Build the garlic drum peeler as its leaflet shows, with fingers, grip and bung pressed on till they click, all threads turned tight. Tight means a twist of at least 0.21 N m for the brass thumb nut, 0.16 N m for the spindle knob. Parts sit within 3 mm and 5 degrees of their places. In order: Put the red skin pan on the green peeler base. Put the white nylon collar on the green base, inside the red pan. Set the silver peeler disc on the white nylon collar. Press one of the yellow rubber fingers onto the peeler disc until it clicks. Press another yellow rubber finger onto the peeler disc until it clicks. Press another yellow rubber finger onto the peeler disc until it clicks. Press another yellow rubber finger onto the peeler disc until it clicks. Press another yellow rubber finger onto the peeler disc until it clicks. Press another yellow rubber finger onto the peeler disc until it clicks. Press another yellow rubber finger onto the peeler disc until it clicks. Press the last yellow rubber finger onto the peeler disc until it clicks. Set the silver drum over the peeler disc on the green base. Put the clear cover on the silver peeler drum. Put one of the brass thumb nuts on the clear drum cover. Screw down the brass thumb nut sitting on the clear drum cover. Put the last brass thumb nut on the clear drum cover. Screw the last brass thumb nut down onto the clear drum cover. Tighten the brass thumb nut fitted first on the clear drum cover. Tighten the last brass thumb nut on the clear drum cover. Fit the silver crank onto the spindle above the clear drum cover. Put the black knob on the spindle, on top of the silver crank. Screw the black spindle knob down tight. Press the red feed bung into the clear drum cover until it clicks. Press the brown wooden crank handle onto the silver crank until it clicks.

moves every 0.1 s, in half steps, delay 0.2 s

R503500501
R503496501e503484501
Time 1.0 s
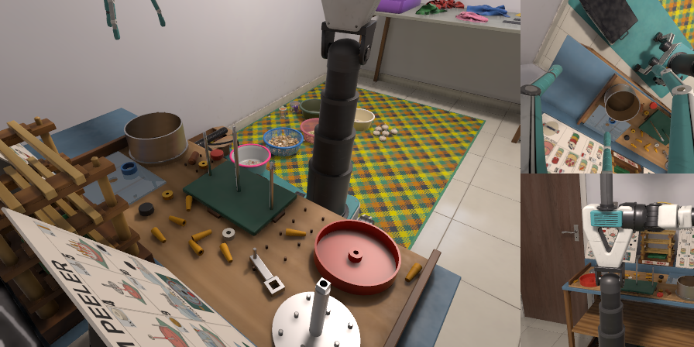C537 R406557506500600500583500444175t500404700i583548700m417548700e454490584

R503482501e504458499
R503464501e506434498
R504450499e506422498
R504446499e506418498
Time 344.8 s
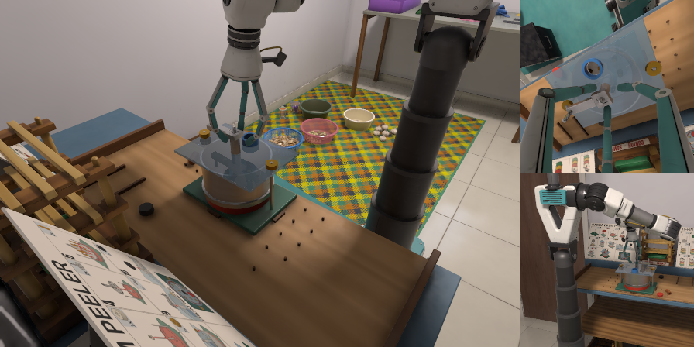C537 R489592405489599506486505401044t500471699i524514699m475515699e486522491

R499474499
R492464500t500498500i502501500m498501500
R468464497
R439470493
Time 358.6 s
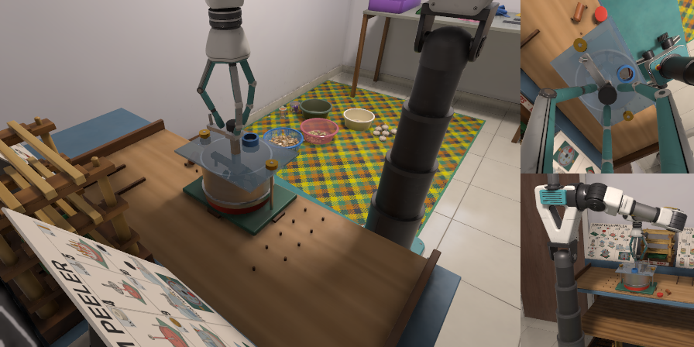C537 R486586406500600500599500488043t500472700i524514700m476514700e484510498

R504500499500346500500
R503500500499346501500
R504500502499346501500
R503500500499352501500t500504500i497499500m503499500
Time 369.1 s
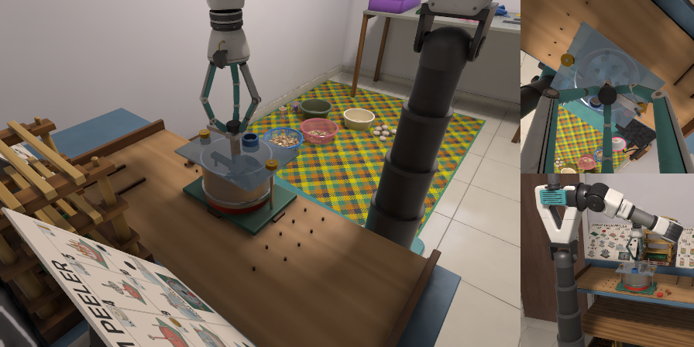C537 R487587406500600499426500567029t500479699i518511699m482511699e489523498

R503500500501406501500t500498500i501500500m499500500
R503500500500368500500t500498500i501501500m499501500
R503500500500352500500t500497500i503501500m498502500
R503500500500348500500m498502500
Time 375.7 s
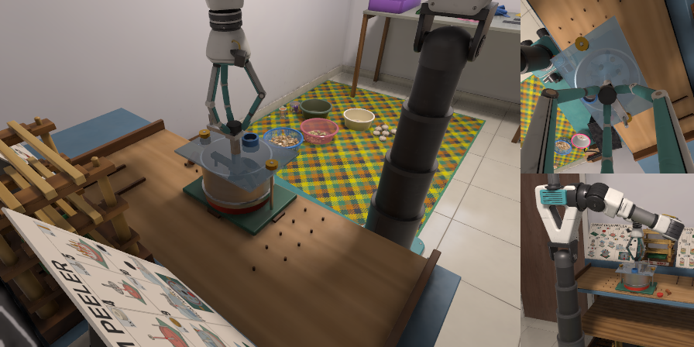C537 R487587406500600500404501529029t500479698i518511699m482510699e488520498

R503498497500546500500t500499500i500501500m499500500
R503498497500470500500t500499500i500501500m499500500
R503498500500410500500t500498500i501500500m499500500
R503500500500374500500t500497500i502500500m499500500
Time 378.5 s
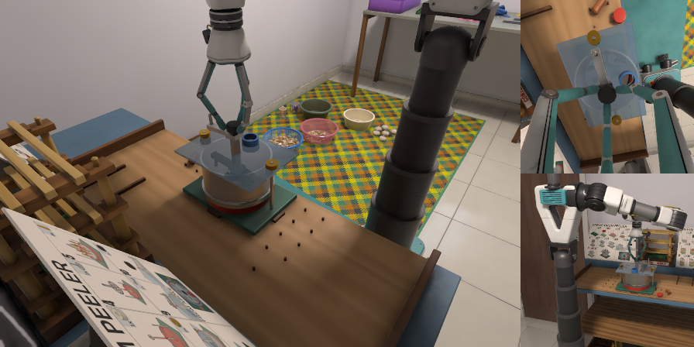C537 R487586406500600501600500509031t500478699i518512699m482510699e483509497

hold
R503500500499524501500t500511497i483489494m515491495
R503500500499564501500m516491494
R503500500500602500500
R503500500500626500500i482489493e501500504
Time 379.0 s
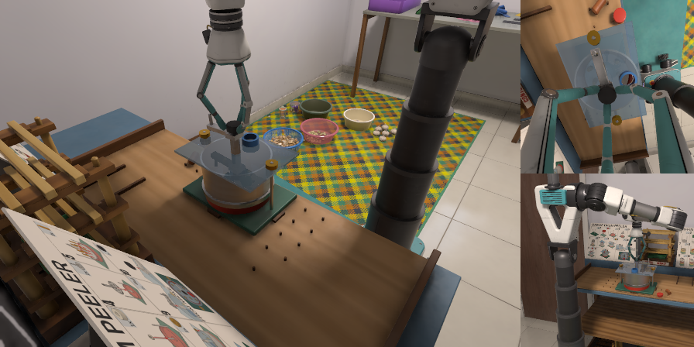C537 R487586406500600500600500506030t500478698i518512699m482511699e483509497

R503500500500634500500
R503500500501636501500
R503500500501632501500
R503500500500624500500
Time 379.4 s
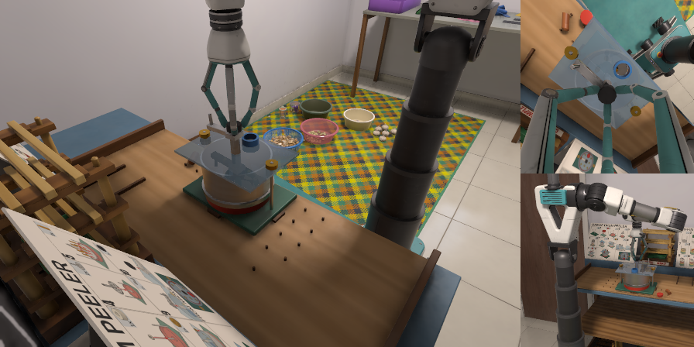C537 R487586406500600500585500447030t500478698i518512699m483511698e484510497

R503500500500612500500
R504500502500598500500
R503500500500582500500
R503500500500566500500
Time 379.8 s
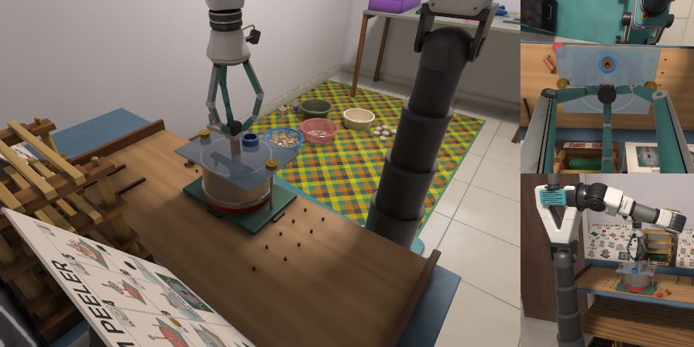C537 R487586406500600500529500404030t500478698i518512699m482511698e484512497

R504500502500552500500
R504500502500546500500
R506500500500542500500
R504500499500542500500
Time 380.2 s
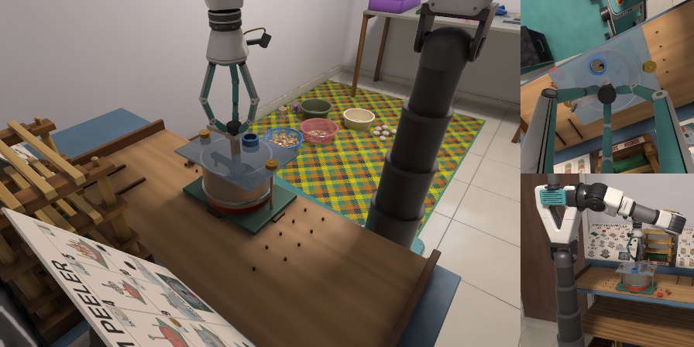C537 R487586406501600500487500401030t500478698i518512698m482510698e485514497

R504500499501542501500
R504500499501544501500t500514496i480488493m518489493
R506500500500544500500t500516495i477487492m521487492
R504498502500542500500t500519494i475485490m523486490
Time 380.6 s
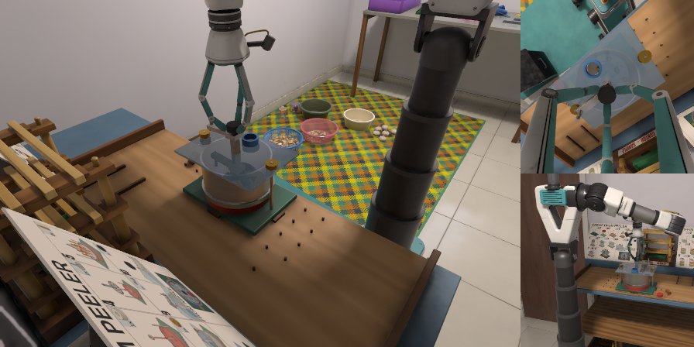C537 R487587406501600500464500407030t500478698i518512698m482510698e485515497

R504498502500542500500t500515495i480487492m520489492e498490507
R503498500500542500500t500517494i478485491m523487491
R503498500500542500500t500518494i477483490m524486490
R506498500500542500500
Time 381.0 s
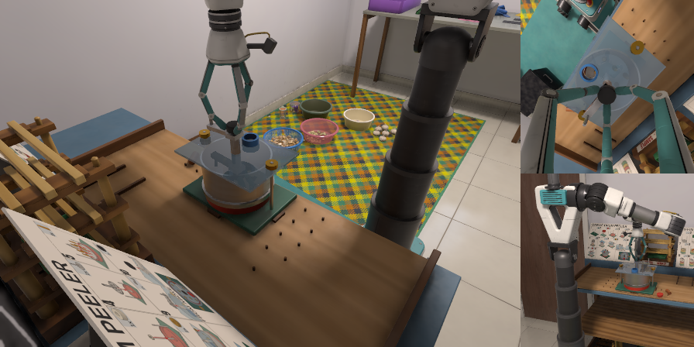C537 R487587406501600500442500418029t500478698i516513698m482510698e486515497

R506498500500542500500
R506498500500544500500
R504498499500538500500
R504498499501530501500i475485489m521483490
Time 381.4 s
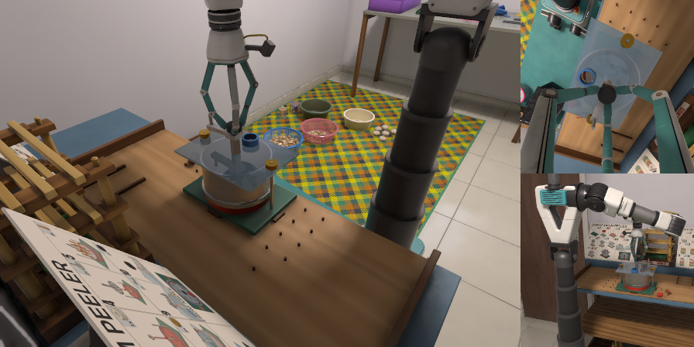C537 R486587406501600500425501434029t500478698i517512699m483511698e486515498

R506500497501522501500
R504500499500496500500i473486489m520483491
hold
Rm519482491
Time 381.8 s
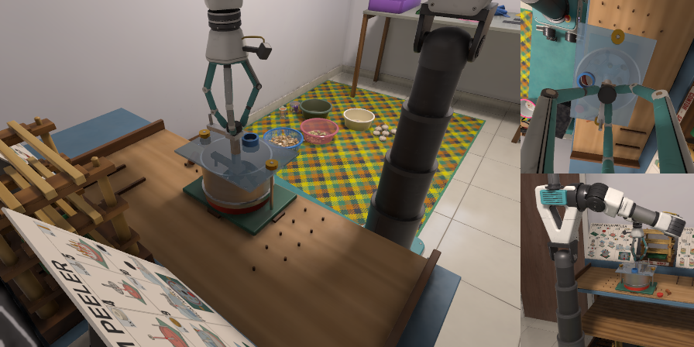C537 R486587407501600500414501449029t500478698i519511699m484512698e486516497

hold
hold
R506500500500502500500t500522493i469483487m525480488
R506500500500510500500t500526491i466481484m529478485
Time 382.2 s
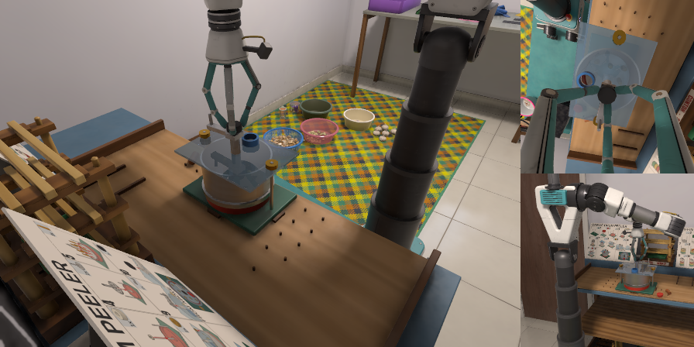C537 R486587406501600500416501445029t500478698i518512699m483511698e486516498

R506500500500518500500i465480484m530478485
R507500499500524500500t500526490i465480483
R507498499500526500500m529476485
R507498499500522500500
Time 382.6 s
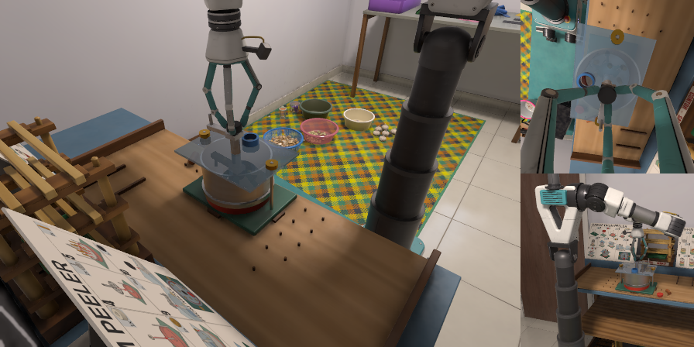C537 R486587406501600500413501450029t500478698i518512699m484511698e486516498

R506500497500516500500
R506500497500512500500
R506500497500510500500i464481483m528475485
R507498499500510500500
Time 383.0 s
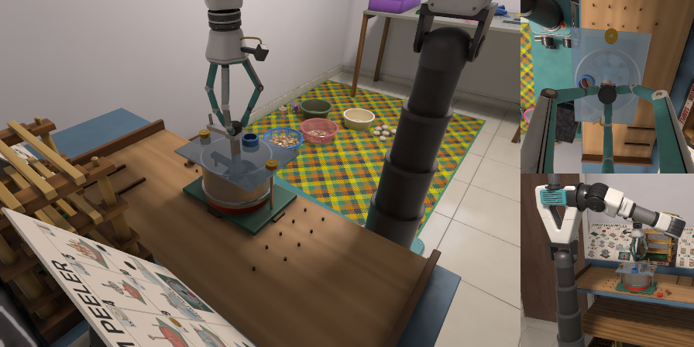C537 R486587407501600500408501460029t500479698i518512698m484512698e486517498

R504500499500498500500
Rm528474485
hold
hold
